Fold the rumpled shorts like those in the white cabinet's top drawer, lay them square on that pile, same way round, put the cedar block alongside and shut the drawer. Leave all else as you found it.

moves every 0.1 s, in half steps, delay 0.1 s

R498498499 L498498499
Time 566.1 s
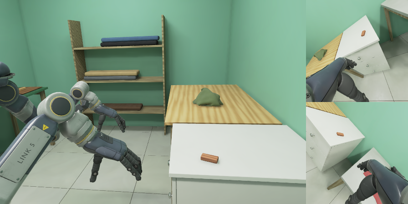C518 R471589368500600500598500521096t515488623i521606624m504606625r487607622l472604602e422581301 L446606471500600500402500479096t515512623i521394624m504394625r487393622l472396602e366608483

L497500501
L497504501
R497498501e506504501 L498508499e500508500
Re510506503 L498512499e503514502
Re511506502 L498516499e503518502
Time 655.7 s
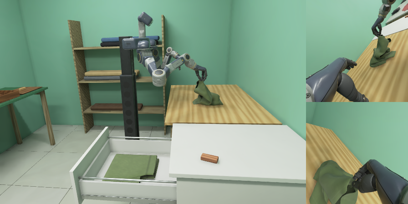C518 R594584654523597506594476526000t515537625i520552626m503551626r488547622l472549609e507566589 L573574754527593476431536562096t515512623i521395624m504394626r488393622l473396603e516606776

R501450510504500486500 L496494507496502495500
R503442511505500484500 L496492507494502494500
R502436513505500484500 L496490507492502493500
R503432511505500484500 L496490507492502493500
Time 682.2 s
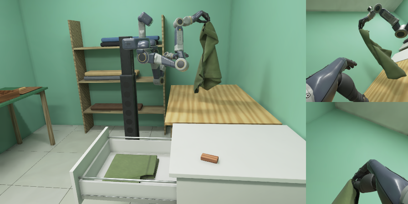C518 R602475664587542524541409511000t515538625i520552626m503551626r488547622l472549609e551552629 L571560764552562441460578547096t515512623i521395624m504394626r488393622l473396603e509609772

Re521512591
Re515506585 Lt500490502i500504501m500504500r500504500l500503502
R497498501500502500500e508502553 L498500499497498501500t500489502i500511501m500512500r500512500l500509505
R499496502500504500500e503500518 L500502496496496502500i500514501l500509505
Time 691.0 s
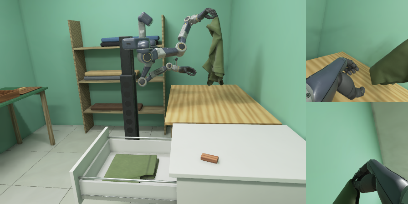C518 R625467687570540441531408474000t514538625i521551626m503551626r488547622l472549609e552527677 L590586733562547437424518438048t515483624i521420625m504420625r488419622l473418611e468604737

R495528493503502502500 L499496502522510494500l499499499
R497530494502502504500 L496494502520510493500
R496528491502502504500 L497496501520510493500i500498500m500499500
R496528491502502504500 L499496502522510494500
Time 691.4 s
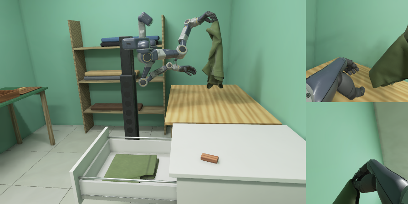C518 R624475685568543440533410472000t514538625i521551626m503551626r488547622l472549609e553532676 L590586734560554440420531448050t515486624i521421625m504420625r488419622l472417609e470606741

R496526491 L499496502522510494500
R496528491502504501500 L497494501520510493500
R496526491503504502500 L498496503520510493500
R496524491 L499496502522510494500
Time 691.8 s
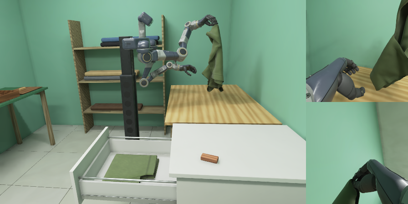C518 R624482683565546440534411469000t514538625i521551626m503551626r488547622l472549609e554538674 L590585734558561446418543462052t515486624i521420625m504420625r488419622l472417609e473607745

R495524488502502504500 L497498501522510494500
R495526488502502504500 L497496501520510493500
R496524486 L499496502520510493500
R497524485503502502500 L499496502520510493500
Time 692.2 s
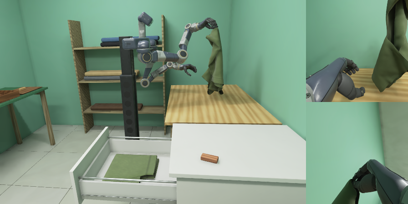C518 R624487682564548440535412468000t514538625i521551626m503551626r488547622l472549609e554541673 L590585735557566451418551474052t515486624i521420625m504420625r488419622l472417609e474608747

R497522482 L497498501522510494500
R498522480503500502500 L497498501522510494500
R497522477502500504500 L497496501520510493500
R497522477502502504500 L497496501520510493500
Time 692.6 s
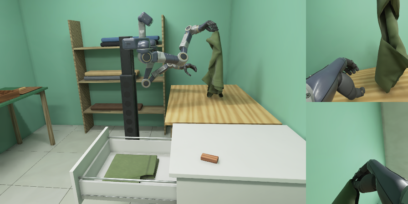C518 R624494677563551441537414465000t514538625i521551626m503551626r488547622l472549609e554547669 L590585736557571458420559491052t515486624i521420625m504420625r488419622l472417609e477609750

R500522477503502502500 L497498501522510494500
R500520477503502502500 L497498501522510494500
R499520474 L499498502520510493500
R497520473502500501500 L498498503520510493500
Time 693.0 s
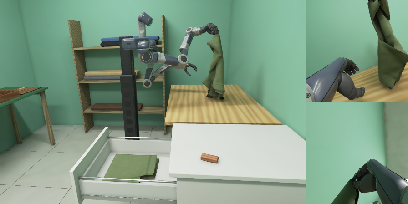C518 R625498673561553441538415463000t514538625i521551626m503551626r488547622l472549609e554550667 L590585736557574465422562505052t515486624i521420625m504420625r488419622l472417609e479610751

R500520472502502504500e500514477 L496498502522510494500
R499518474502502504500 L497496501522510494500
R499518474503502502500 L497498501520510493500
R499520474503500502500 L497500501520510493500
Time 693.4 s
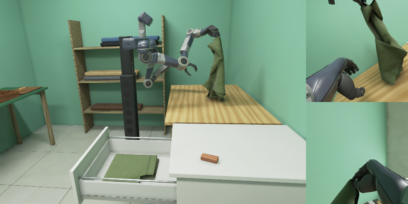C518 R625504666559556442540417461000t514538625i521551626m503551626r488547622l472549609e554554662 L590585737558577474427564523052t515486624i521420625m504420625r488419622l472417609e482610753

R499518474502500504500 L497498501522510494500
R497518473 L499498502522510494500
R496518475502502501500 L499498502520512493500
R498518476 L497500501520512493500
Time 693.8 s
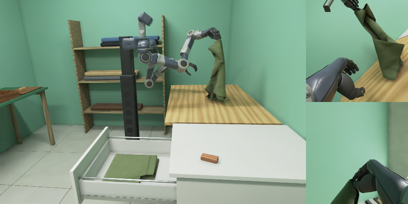C518 R625509661558558442541418460000t514538625i521551626m503551626r488547622l472549609e553558658 L591585738560578481432562539052t515486624i521420625m504420625r488419622l472417609e484611754

R498516476502500501500 L496498502520510493500
R498518476503500502500 L496498502519508495500
R497518473503500502500 L499498502516508500500
R497518473 L501500503512508507500
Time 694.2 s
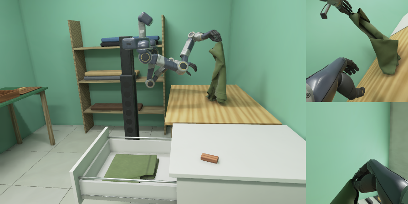C518 R626513655557560443542420458000t514538625i521551626m503551626r488547622l472549609e552562655 L591585739561578488437557552052t515486624i521420625m504420625r488419622l472417609e488611756

R499516474502500501500 L505502503507508516500
R499516474 L510502503504506521500
R497516473501500503500 L512504503502506524500
R497516473502500504500 L513506501502506524500
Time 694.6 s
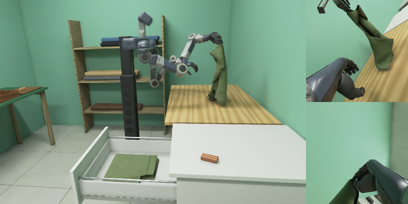C518 R626517649556561444543421457000t514538625i521551626m503551626r488547622l472549609e551566651 L592586739549587489433546558052t515486624i521420625m504420625r488419622l472417609e501611763

R497514473 L515508502502506524500
R497514473502500501500 L518510501500506523500e561484538
R496514470 L521510500501506522500
R498514471502500501500 L520510502503506523500
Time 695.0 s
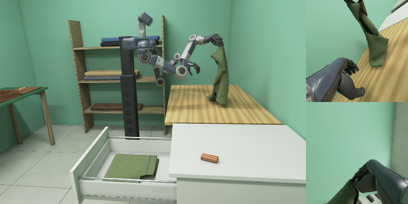C518 R626520644555562445545422456000t514538625i521552626m503551626r488547622l472549609e549568649 L596588740534593488429534561052t515486624i521420625m504420625r488419622l472417609e511609769

R497512473 L518510501502506520500
R497512477502500501500 L518510501502504517500
R497508482502500501500 L513506501501502514500
R497504485 L509504501500502512500
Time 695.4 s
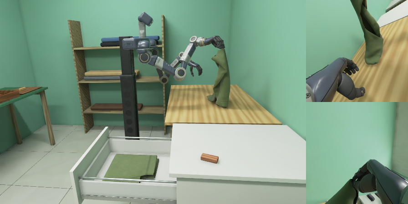C518 R626524639555564446545423455000t514538625i521552626m503551626r488547622l472549609e547572645 L600591740518598488427521564052t515486624i521420625m504420625r488419622l472417609e523604774

R497504489502500501500 L506504501499502509500
R496504491 L504502500501502505500
L501500498501502503500
hold
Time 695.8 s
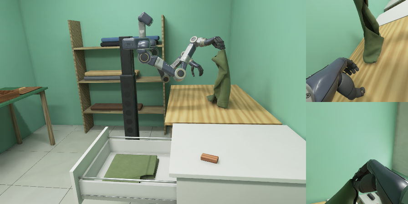C518 R626525637554564446546424455000t514538625i521552626m503551626r488547622l472549609e547573644 L601592740513599488427517566052t515486624i521420625m504420625r488419622l472417609e526602775

hold
hold
hold
hold
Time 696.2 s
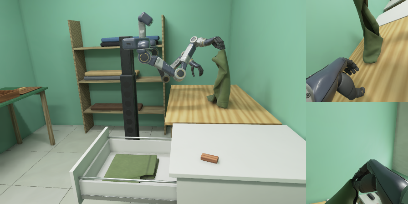C518 R626525637554564446546423455000t514538625i521552626m503551626r488547622l472549609e547573644 L601592740513598488427517566052t515486624i521420625m504420625r488419622l472417609e526602775

R497496501
hold
hold
hold
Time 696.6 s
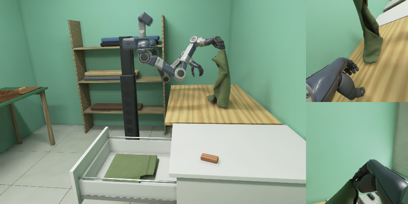C518 R626525637554564446546423455000t514538625i521552626m503551626r488547622l472549609e547572644 L601592740513598488427517566052t515486624i521420625m504420625r488419622l472417609e526602775

hold
hold
hold
hold
hold
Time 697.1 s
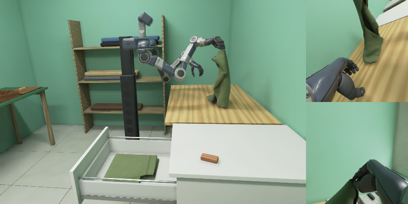C518 R626525637554564446546423455000t514538625i521552626m503551626r488547622l472549609e547572644 L601592740513598488427517566052t515486624i521420625m504420625r488419622l472417609e526602775

hold
hold
hold
L501502494
L504508486502500501500
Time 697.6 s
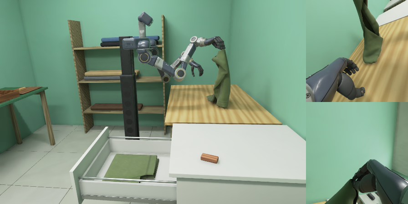C518 R626525637554564446546423455000t514538625i521552626m503551626r488547622l472549609e547572644 L601592740513598488427517566052t515486624i521420625m504420625r488419622l472417609e526602775

L506512478503500502500
L510514471503500502500
L515520462502500504500
L516524456502500504500
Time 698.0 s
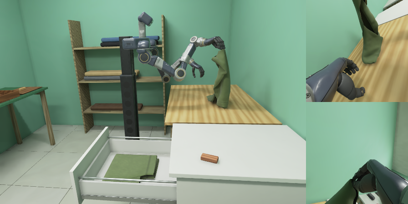C518 R626525637554564446546423455000t514538625i521552626m503551626r488547622l472549609e547572644 L603595735511599490426515566052t515486624i521420625m504420625r488419622l472417609e528602774

L517524454503500502500
L517524454505500503500
L517526454505500503500
L517526454502500504500
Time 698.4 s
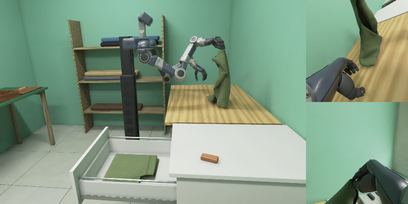C518 R626525637554564446546423455000t514538625i521552626m503551626r488547622l472549609e547572644 L607601726508599493426511567052t515486624i521420625m504420625r488419622l472417609e530601771

L517526454502500504500
L517524454503500502500
L517524454503502502500
L517524454502502504500
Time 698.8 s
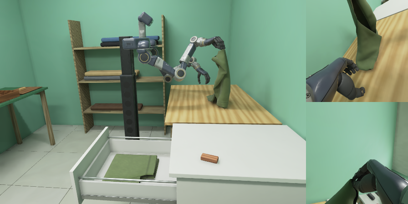C518 R626525637554564446546423455000t514538625i521552626m503551626r488547622l472549609e547572644 L612607715504600496426506567052t515486624i521420625m504420625r488419622l472417609e535598767

L517524454502500504500
L516526456503500502500
L515522462503500502500
L511516469503500502500
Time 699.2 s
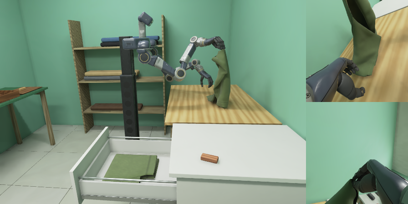C518 R626525637554564446546424455000t514538625i521552626m503551626r488547622l472549609e547572644 L616613705501600499426502568052t515486624i521420625m504420625r488419622l472417609e540596763

L509510477
L505508484502500501500
L501504491
hold
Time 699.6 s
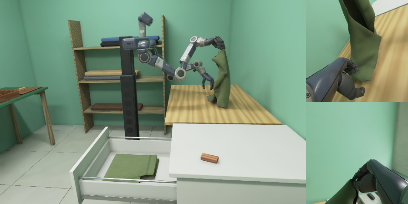C518 R626525637554564446546424455000t514538625i521552626m503551626r488547622l472549609e547572644 L618616701500600501426499568052t515486624i521420625m504420625r488419622l472417609e542594761

hold
hold
L498500499
L498504496
L497508494
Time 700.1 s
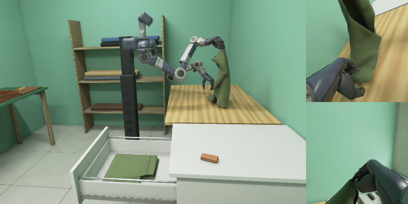C518 R626525637554564446546424455000t514538625i521552626m503551626r488547622l472549609e547572644 L618616700500600501426500568052t515486624i521420625m504420625r488419622l472417609e542594761

L497508494
L497508494
L499508495498500499500
L499508495
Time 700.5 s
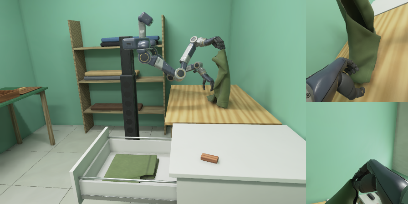C518 R626525637554564446546424455000t514538625i521552626m503551626r488547622l472549609e547572644 L618618699500600500426500568052t515486624i521420625m504420625r488419622l472417609e541595760

L499506495
L497508494
L497508494
L497508494
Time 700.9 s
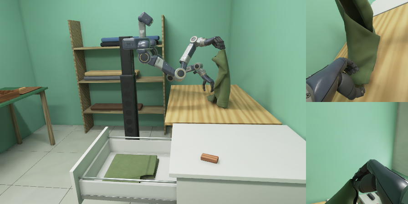C518 R626525637554564446546424455000t514538625i521552626m503551626r488547622l472549609e547572644 L618620697500600500426500568052t515486624i521420625m504420625r488419622l472417609e541595760

L499508495
L499510495
L498510496
L497508498
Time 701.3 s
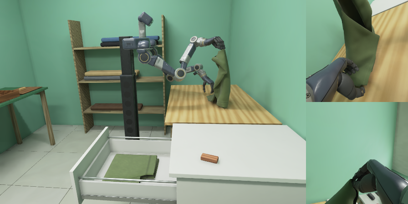C518 R626525637554564446546424455000t514538625i521552626m503551626r488547622l472549609e547572644 L618623696500600500426500568052t515486624i521420625m504420625r488419622l472417609e541595759

L497508498
L498510496
L498510499
L498508499
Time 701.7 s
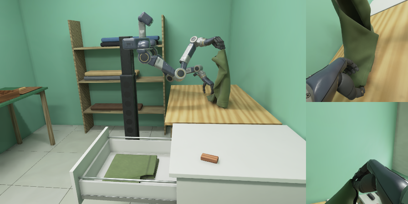C518 R626525637554564446546424455000t514538625i521552626m503551626r488547622l472549609e547572644 L618625695500600500426500568052t515486624i521420625m504420625r488419622l472417609e540596759

L497508501
L497510501
L499510502
L497510501
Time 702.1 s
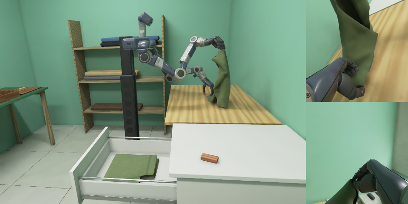C518 R626525637554564446546424455000t514538625i521552626m503551626r488547622l472549609e547572644 L618627695500600500426500568052t515486624i521420625m504420625r488419622l472417609e539596759

L497510501
L498510499
L498510499
L497510501
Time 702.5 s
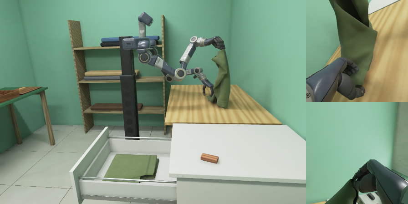C518 R626525637554564446546424455000t514538625i521552626m503551626r488547622l472549609e547572644 L618630695500600500426500568052t515486624i521420625m504420625r488419622l472417609e539597759

L497510501
L497510501
L497510501
L499510502
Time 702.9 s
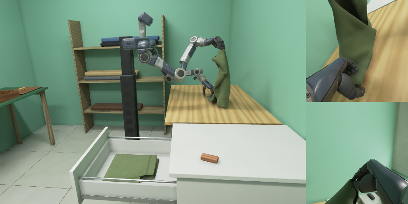C518 R626525637554564446546424455000t514538625i521552626m503551626r488547622l472549609e547572644 L618632695500600500426500568052t515486624i521420625m504420625r488419622l472417609e538597759

L499510502
L497510501
L497514501
L500500500500500500500
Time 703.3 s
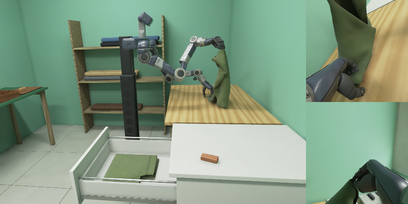C518 R626524637555564446546423455000t514538625i521552626m503551626r488547622l472549609e547572644 L618634695501600499426501568051t515486624i521421625m504421625r488419622l472417609e538598758

L497498501m499498501
hold
Li500499501
Lm500498501
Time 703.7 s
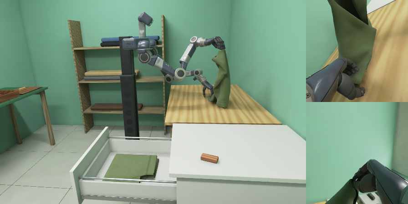C518 R626525637554564446546424455000t514538625i521552626m503551626r488547622l472549609e547572644 L618633695501600499426502568051t515487624i521420625m504420625r488419622l472417609e537598758

Li500499501
hold
Li500499500
hold
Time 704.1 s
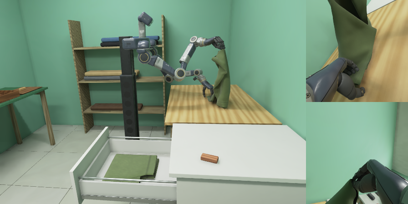C518 R626525637554564446546423455000t514538625i521552626m503551626r488547622l472549609e547572644 L618633695501600499426502568052t515487624i521420626m504419626r488419622l472417609e537598759

Lm500499500
Li500499499
hold
hold
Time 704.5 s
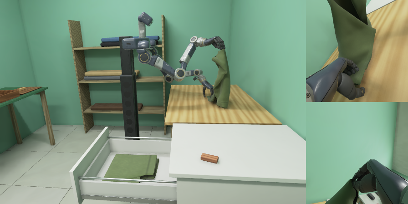C518 R626525637554564446546423455000t514538625i521552626m503551626r488547622l472549609e547572644 L618633695501600499426502568052t515487624i521420626m504420625r488419622l472417609e537598759

Li500499500
hold
hold
hold
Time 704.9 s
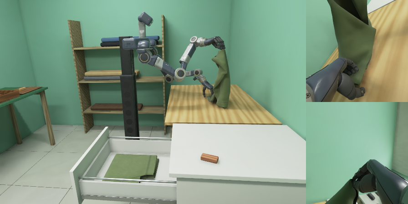C518 R626525637554564446546423455000t514538625i521552626m503551626r488547622l472549609e547572644 L618633695501600499426501568052t515487624i521419625m504420625r488419622l472417609e537598758

hold
hold
hold
hold
